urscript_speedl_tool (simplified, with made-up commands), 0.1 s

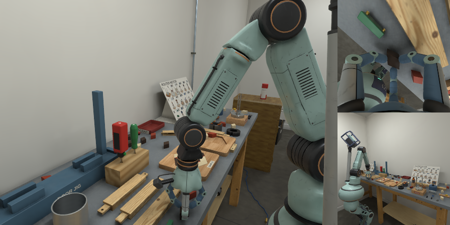R 60 466 539, 0 100 0, 10 0 100, 28, tips 0 -24 133, 18 10 133, -19 10 133. Base. Camera 487, 1 29 96, 100 -2 0

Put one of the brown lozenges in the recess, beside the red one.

speedl(in_tool([-0.006, 0.023, -0.099, 0.00, -0.01, 0.09]), a=5)
rq_move(231)
set_thumb([0.000, 0.000, 0.000])
set_index([0.000, 0.000, 0.000])
set_middle([0.000, 0.000, 0.000])
set_base([0.000, 0.000, 0.00])
